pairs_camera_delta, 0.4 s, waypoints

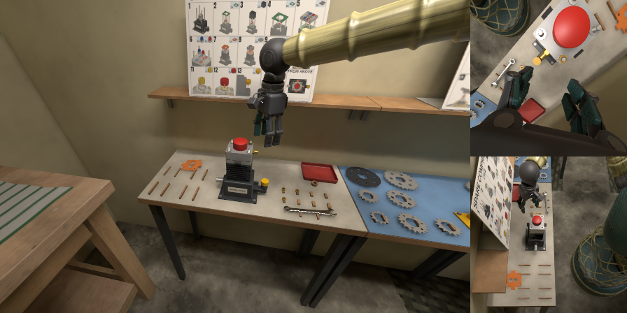R 104 -68 593, -1 82 58, -34 -55 77, 65. Camera 509, 0 -82 -57

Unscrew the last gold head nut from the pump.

position x=-29 y=-21 z=-14 rotation rx=+0.0 ry=-0.4 rz=-0.2 grip=-1
